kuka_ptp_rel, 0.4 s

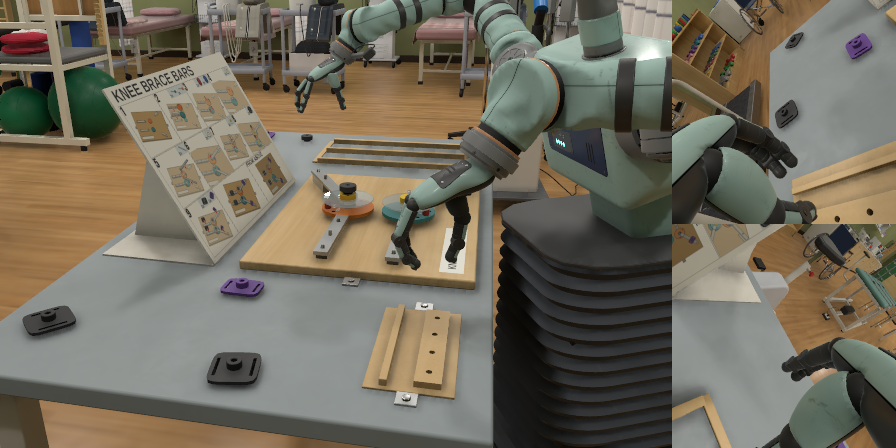R joints 60 124 -53 110 120 -45 24, 493 -480 121, 0 0 -100, 100 0 0, 81, tips 12 -10 103, 20 88 105, 5 89 105. L joints 102 108 -79 122 100 -67 63, 521 360 124, 0 0 -100, -100 0 0, 31, tips 13 -18 104, 20 -61 105, 5 -62 105. Torso joints 118. Base. Camera 759 996 432, -18 -91 -37, -98 20 -1

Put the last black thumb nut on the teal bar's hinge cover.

R: PTP_REL {A1 -1.39, A2 -0.37, A3 -1.35, A4 -4.79, A5 0.16, A6 0.38, A7 0.49}
R: GRIP(66.5)
R: SET_thumb({thumb_x 0.0, thumb_y 14.9, thumb_z 0.7})
R: SET_index({index_x -0.2, index_y -11.5, index_z 0.2})
R: SET_middle({middle_x -0.1, middle_y -10.3, middle_z 0.0})
L: GRIP(30.9)
